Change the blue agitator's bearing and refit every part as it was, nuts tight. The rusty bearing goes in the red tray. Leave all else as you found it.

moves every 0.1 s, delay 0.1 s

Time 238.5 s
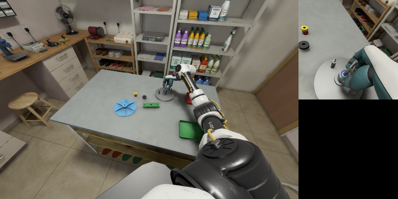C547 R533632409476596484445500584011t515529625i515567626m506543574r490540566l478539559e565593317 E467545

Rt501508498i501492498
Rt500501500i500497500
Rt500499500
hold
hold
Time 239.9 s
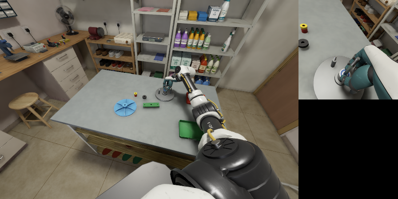C547 R533635410475596485446499584005t517532624i516561625m506543574r490540566l478539559e563594319 E467545

R499520498t496501500
R498520498
R498519498t495501500
R499519498t495501500i499501500
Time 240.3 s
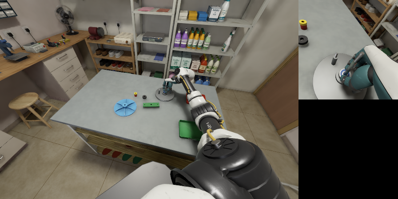C547 R533639410475596485446499584006t517532624i516561625m506543574r490540566l478539559e562595319 E467545

R498520498t494501500
R498520498
Rt494500500
Rt497505499i501496499m500500499
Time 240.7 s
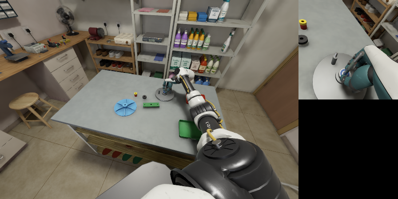C546 R533639411475596485445499584005t518532624i515562625m506543574r490540566l478539559e561594321 E467545

Rt498510497i501490497m500500497r500500497l501500497
R498516497t498508498i501493498m500500498r500500498l501500498
R497506497t496500500i500501500r500500499
R497492497t496492501i499510501m500500502r500500502l500500501
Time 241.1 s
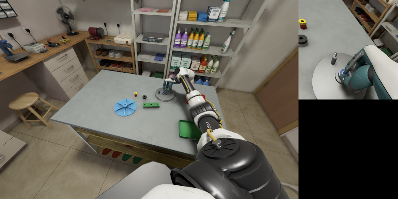C546 R533639411475596485445499584003t519533624i516559624m506544572r490540563l479539557e561594320 E467545

R497471497499500500500t496487501i499513501l500500502
R498450498t498487501i499512501r500500502
R499439497t499493500
R496442496
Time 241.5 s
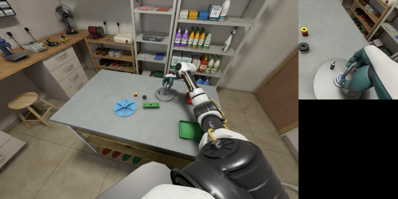C547 R532627409476596484446500584021t515521625i515572626m506544574r490540566l479539559e564592317 E467545

R489452497
R477469498
R463495497
R452515496
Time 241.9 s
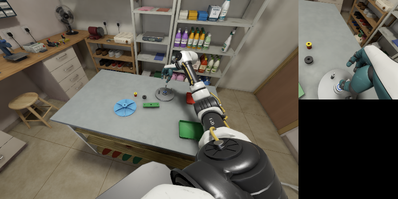C547 R526611409475596484446500584023t515520624i515573626m506544574r490540566l479539559e564588321 E467545

R447524495
R447524495
R448523495
R449523495
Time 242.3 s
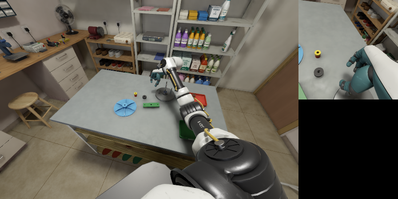C547 R506620407475596484445500584023t515520624i515573626m506544574r490540566l479539559e550596320 E467545

R448523495
R449524495
R450523495
R456520496
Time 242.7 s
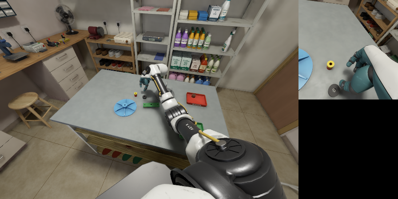C547 R485631406475596483445500584023t515520624i515573626m506544574r490540566l479539559e532601318 E467545

R466514496
R479508497
R491502498
hold
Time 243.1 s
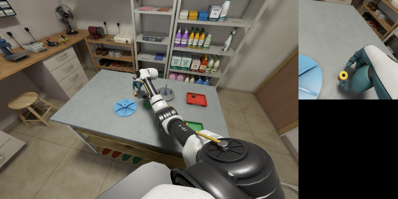C547 R473636405476596484445500584023t515520624i515573626m506544574r490540566l479539559e521601317 E467545

R500499498
hold
Rt500503500i500497500
R500503499t501507499i501493499
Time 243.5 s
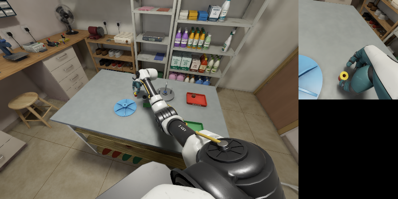C547 R473637405475596484445500584023t515520624i515573626m506544574r490540566l479539559e520601317 E467545

R501510499t500503500i500497500
R501514499t501509498i501491498m500500499r500500499l500500499
R500512499t499499500i499501500m500500501r500501500l500499500
R500507499m500500501l500500501
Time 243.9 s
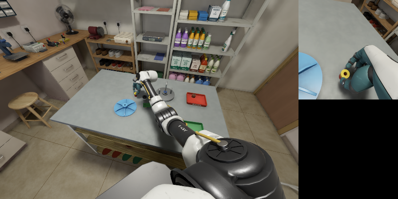C547 R473641405475596484445500584012t516528623i516566625m506543573r490540565l479539559e521602316 E467545

R500502498t499496501m500500501r500500501l500500501
Rt500498501
hold
hold
Rt500506500i500496500
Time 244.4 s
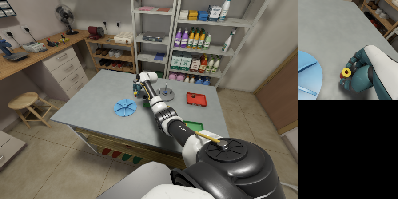C547 R473643405475596484445500584017t515524625i515569625m506544574r490540566l478539560e520602316 E467545

hold
Rt500506500i500496500
Rt500505500i500496500
Rt500504500i500496500
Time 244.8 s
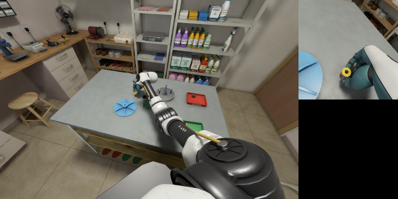C547 R473643405475596484445500584009t515530625i515566625m506543574r490540566l478539560e520602316 E467545

Rt500502499i500498499
Rt501506498i501494498m500500499r500500498l501500499
Rt501511496i502490497m500500497r500500497l501500497
Rt501513496i502488497
Rm500500497r500500497l501500497
